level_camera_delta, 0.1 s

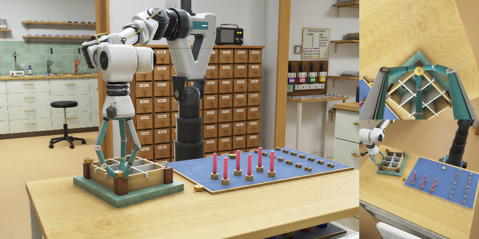R -156 303 1026, 0 100 0, -84 0 54, 21, tips 0 -17 199, 14 9 199, -15 8 199. Base. Camera 1145, 0 16 99, 100 0 0

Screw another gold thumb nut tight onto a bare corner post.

R500500500500490500487t500499500i501500500m500501500 B500500500
